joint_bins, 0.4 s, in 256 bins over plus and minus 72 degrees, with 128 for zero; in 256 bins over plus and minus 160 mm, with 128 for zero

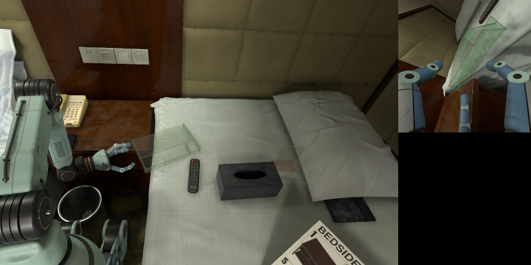R joints -10 55 125 -106 91 13, 405 -164 594, 42 -90 -8, -3 8 -100, 92, tips 0 -54 147, 46 26 147, -47 27 147. Torso joints 17. Base. Camera -297 -386 1444, 70 -9 -71, -6 -100 7

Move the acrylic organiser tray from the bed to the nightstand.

128 137 120 129 136 130 165 128 128 128 128 128 128 128 128 128 128 128 128 128
